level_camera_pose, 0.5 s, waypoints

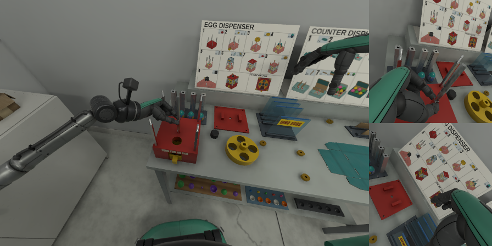R 392 210 365, -1 100 0, -35 0 94, 96, tips 15 -12 123, 21 106 124, 4 106 125, -13 107 122, -28 104 102. L -25 342 319, 79 60 -17, -14 -9 -99, 0, tips 15 -37 124, 17 -56 126, 7 -45 63, -10 -42 56, -22 -42 51. Base. Head -6 41. Camera 1295, 1 75 66, 100 -1 0
R598553341499600500465500594096t500500500i500500500m500500500r500500500l500500500 L494586330579560483486491401000t500500500i500500500m500500500r500500500l500500500 B500500500 E500500

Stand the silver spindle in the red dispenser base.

L494587330579559483486490402000t501486495i502515494 E501500
